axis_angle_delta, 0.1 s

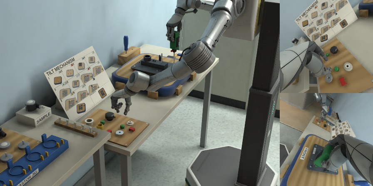R 474 -93 258, -1 1 -100, 26 97 0, 35, tips 15 25 133, 26 76 135, 7 77 135, -11 47 60. L 447 574 100, 0 0 -100, -100 -1 0, 15, tips 15 -29 134, 16 -72 135, 7 -47 80, -11 -43 71. Base. Camera -458 1999 1116, 43 -77 -48, -87 -49 0

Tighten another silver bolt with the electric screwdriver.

right position: -0.1 0.0 0.2; rotation: -0.14 0.21 0.97 0.1; gripper: 2.0; thumb: 0.6 4.8 -2.3; index: -0.4 -2.6 -0.9; middle: -0.1 -2.4 -1.0; ring: 0.0 0.0 0.0
left position: 0.0 0.0 0.0; gripper: 1.5; thumb: 0.0 0.0 0.0; index: 0.0 0.0 0.0; middle: -0.1 0.0 0.0; ring: 0.0 0.0 0.0
base: 0.0 0.0 0.0
